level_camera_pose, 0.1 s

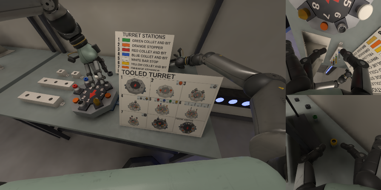R 211 441 717, -66 46 59, 64 -5 77, 38, tips 0 -29 145, 23 102 129, 0 27 146, -23 102 129. L -200 306 403, 32 95 1, -7 2 100, 36, tips 0 27 145, 23 -102 129, 0 -26 146, -23 -103 129. Base. Head -5 50. Camera 505, 0 77 64, 100 0 0
R553610429434546559564495577038t500500500i500500500m500500500r500500500 L450577351532595501493502600036t500500500i500500500m500500500r500500500 B500500500 E500500

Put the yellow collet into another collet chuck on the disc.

R548611434433546558565499576039r500500501 L450576351532595501493502600036
